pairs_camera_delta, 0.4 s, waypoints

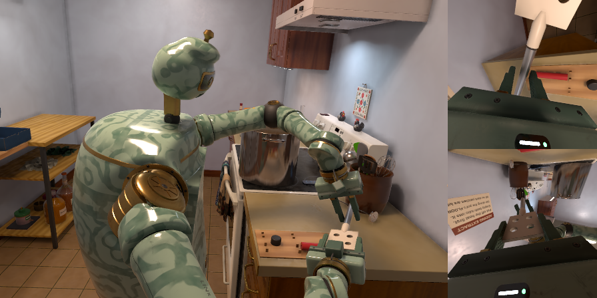R 280 219 711, 47 -23 85, -87 3 49, 63. L 344 184 823, 38 90 21, -83 22 52, 30. Base. Camera 597, 6 -95 -30

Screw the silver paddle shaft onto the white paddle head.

R: position x=+0 y=+0 z=+0 rotation rx=-25.8 ry=+12.6 rz=-46.3 grip=-10 | L: position x=+0 y=+0 z=+0 rotation rx=-0.1 ry=+0.0 rz=+0.0 | base forward=+0 left=+0 turn_left=+0.0
